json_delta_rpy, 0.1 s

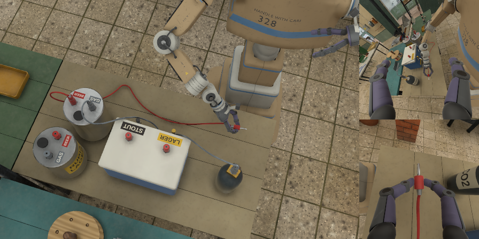R 412 -85 130, 26 63 -73, 96 -13 23, 13, tips 0 -16 144, 0 14 145. L 262 79 631, 16 -89 -43, -89 6 -46, 126, tips 0 75 146, 0 -74 147. Base. Camera 1004 -257 1703, -35 -5 -94, -18 98 2

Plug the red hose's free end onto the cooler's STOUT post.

{"right": {"position": {"x": 5.9, "y": -18.9, "z": 14.0}, "rotation": {"roll": -2.7, "pitch": -5.0, "yaw": 3.7}, "grip": 0.00, "thumb": {"thumb_x": 0.0, "thumb_y": 3.1, "thumb_z": -3.0}, "index": {"index_x": 0.0, "index_y": -3.0, "index_z": -5.1}}, "left": {"position": {"x": -0.1, "y": -0.4, "z": 0.1}}}
